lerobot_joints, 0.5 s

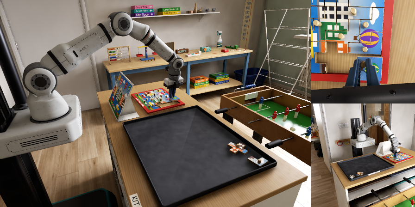R joints -9 58 73 16 50 -101, 705 154 64, -4 20 -98, 99 17 0, 10. Torso joints 552. Base. Camera 235 -861 536, 30 85 -42, 93 -36 -5
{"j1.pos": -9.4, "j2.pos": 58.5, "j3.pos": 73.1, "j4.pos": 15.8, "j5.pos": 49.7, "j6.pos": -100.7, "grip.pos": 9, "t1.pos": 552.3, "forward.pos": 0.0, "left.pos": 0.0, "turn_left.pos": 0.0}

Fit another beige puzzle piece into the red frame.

{"j1.pos": -9.5, "j2.pos": 59.6, "j3.pos": 73.0, "j4.pos": 15.8, "j5.pos": 48.2, "j6.pos": -100.9, "grip.pos": 0, "t1.pos": 552.3, "forward.pos": 0.0, "left.pos": 0.0, "turn_left.pos": 0.0}
